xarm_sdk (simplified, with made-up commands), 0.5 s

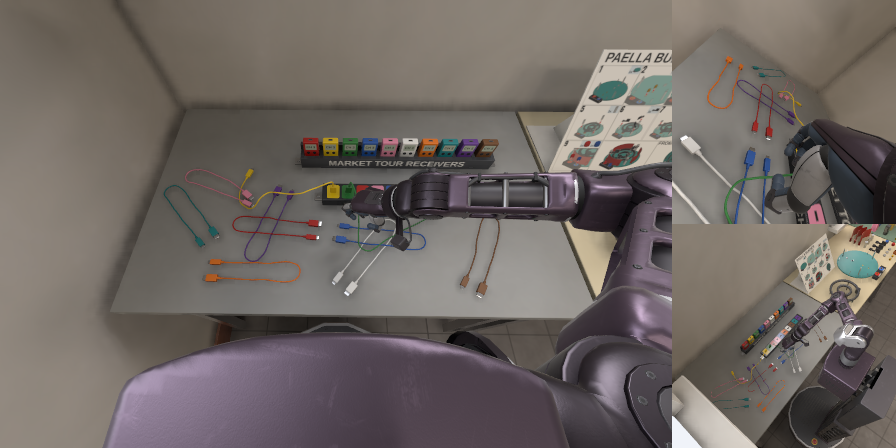R 387 -59 901, 1 3 -100, 52 85 3, 16, tips 14 19 90, 14 59 92, 5 37 62, -8 34 55, -18 33 50. Base. Head 0 63. Camera 114 -3 1431, 45 0 -89, 0 -100 0
arm.set_servo_cartesian([386.5, -59.3, 900.7, 178.1, -0.4, 148.8])
arm.set_gripper_position(171)
arm.move_thumb(14.2, 19.1, 90.1)
arm.move_index(14.2, 59.2, 91.6)
arm.move_middle(5.4, 36.6, 62.3)
arm.move_ring(-8.0, 33.6, 55.3)
arm.move_little(-18.1, 32.7, 50.2)
base.move(0.0, 0.0, 0.0)
head.move(0.0, 63.0)

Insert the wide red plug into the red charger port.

arm.set_servo_cartesian([411.5, -4.8, 879.5, 178.2, -0.2, 107.7])
arm.set_gripper_position(168)
arm.move_thumb(14.2, 18.9, 90.1)
arm.move_index(14.2, 59.0, 91.5)
arm.move_middle(5.4, 36.6, 62.1)
arm.move_ring(-8.0, 33.5, 55.0)
arm.move_little(-17.7, 32.6, 49.4)
head.move(0.1, 62.9)
